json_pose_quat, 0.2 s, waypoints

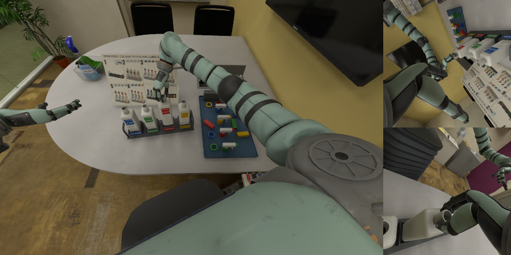R 540 -95 236, 0 0 -100, -54 84 0, 17, tips 13 23 104, 21 53 105, 5 53 105. L 516 225 341, 87 -35 -34, 37 93 0, 81, tips 13 10 103, 18 -89 104, 3 -90 105. Base. Head -24 53. Camera 104 -28 651, 49 -25 -84, -40 -92 4
{"right": {"position": [0.540, -0.095, 0.236], "rotation": [0.000, -0.281, 0.960, 0.000], "gripper": 0.017, "thumb": [0.013, 0.023, 0.104], "index": [0.021, 0.053, 0.105], "middle": [0.005, 0.053, 0.105]}, "left": {"position": [0.516, 0.225, 0.341], "rotation": [0.563, 0.153, 0.805, -0.109], "gripper": 0.081, "thumb": [0.013, 0.010, 0.103], "index": [0.018, -0.089, 0.104], "middle": [0.003, -0.090, 0.105]}, "base": [0.000, 0.000, 0.000], "head": [-0.414, 0.918]}

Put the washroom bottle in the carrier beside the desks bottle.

{"right": {"position": [0.539, -0.094, 0.230], "rotation": [0.008, -0.273, 0.962, -0.002], "gripper": 0.003, "thumb": [0.015, 0.042, 0.098], "index": [0.018, 0.043, 0.102], "middle": [0.005, 0.045, 0.102]}, "left": {"rotation": [0.564, 0.154, 0.804, -0.109]}}
